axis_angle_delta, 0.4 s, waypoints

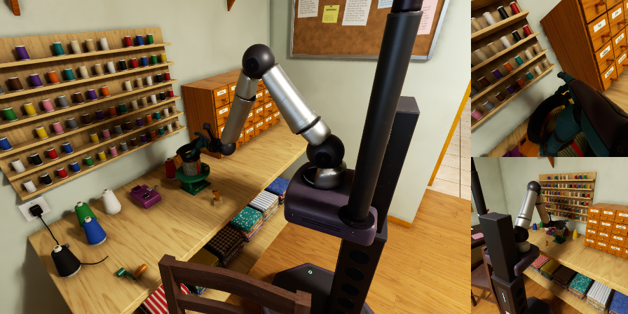R 657 -23 227, 85 33 -40, 40 -91 9, 96, tips 0 -11 119, 26 141 100, 3 107 126, -16 104 123, -34 117 93. Base. Camera -26 719 708, 44 -75 -49, -88 -47 -7

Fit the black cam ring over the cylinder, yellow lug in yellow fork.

position: -0.5 -0.3 0.0; rotation: 0.49 -0.86 0.10 9.1; thumb: 0.1 3.1 0.4; index: 0.0 -0.1 0.1; middle: 0.1 -1.6 0.1; ring: 0.2 -2.1 0.2; little: 0.0 0.1 -0.1
base: 0.0 0.0 0.0
